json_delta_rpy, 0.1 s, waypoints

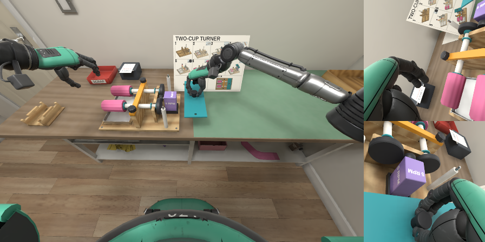R 568 -58 137, 1 1 -100, 50 86 2, 14, tips 15 31 124, 24 60 126, 6 59 126, -10 42 56, -22 42 51. L 523 349 242, 41 8 -91, -68 69 -25, 63, tips 15 -8 124, 23 -85 125, 6 -86 125, -10 -41 66, -22 -39 59. Base. Head 0 46. Camera 124 0 493, 62 0 -78, 0 -100 0

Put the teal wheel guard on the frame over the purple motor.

{"right": {"position": {"x": 2.9, "y": 54.0, "z": 48.7}, "rotation": {"roll": -1.0, "pitch": 0.2, "yaw": -0.5}, "grip": 0.00, "thumb": {"thumb_x": 2.8, "thumb_y": 21.5, "thumb_z": -7.7}, "index": {"index_x": -2.4, "index_y": -13.4, "index_z": -5.1}, "middle": {"middle_x": -0.6, "middle_y": -11.0, "middle_z": -5.2}, "ring": {"ring_x": -0.2, "ring_y": -0.5, "ring_z": 0.4}, "little": {"little_x": 0.3, "little_y": 0.0, "little_z": 0.0}}, "left": {"position": {"x": -0.3, "y": -0.3, "z": 0.6}, "rotation": {"roll": -0.3, "pitch": 0.2, "yaw": 0.6}, "thumb": {"thumb_x": 0.1, "thumb_y": 0.6, "thumb_z": 0.0}, "middle": {"middle_x": 0.0, "middle_y": -0.2, "middle_z": 0.0}, "ring": {"ring_x": -0.1, "ring_y": -0.1, "ring_z": -0.7}, "little": {"little_x": 0.1, "little_y": 0.1, "little_z": -0.4}}, "base": {"forward": -0.2, "left": -0.2, "turn_left": 0.0}, "head": {"pan": 0.5, "tilt": -0.5}}
